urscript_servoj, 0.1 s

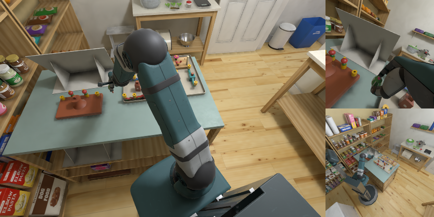R joints -7 35 108 -11 28, 681 109 133, 21 31 -93, 96 -25 13, 15, tips 14 25 124, 15 64 125, 6 45 63. Torso joints 687. Base. Head -29 54. Camera 4 138 768, 51 -28 -81, -48 -88 0
servoj([-0.1279, 0.6137, 1.8804, -0.1990, 0.4867])
rq_move(216)
set_thumb([0.014, 0.025, 0.124])
set_index([0.015, 0.064, 0.125])
set_middle([0.006, 0.045, 0.063])
set_torso([0.687])
set_base([0.000, 0.000, 0.0000])
set_head([-0.5000, 0.9511])

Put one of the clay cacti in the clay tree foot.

servoj([-0.1897, 0.7137, 1.6870, -0.1058, 0.4872])
rq_move(254)
set_thumb([0.016, 0.033, 0.123])
set_index([0.016, 0.057, 0.123])
set_middle([0.006, 0.044, 0.064])
set_base([0.000, 0.000, 0.0001])
set_head([-0.4976, 0.9504])
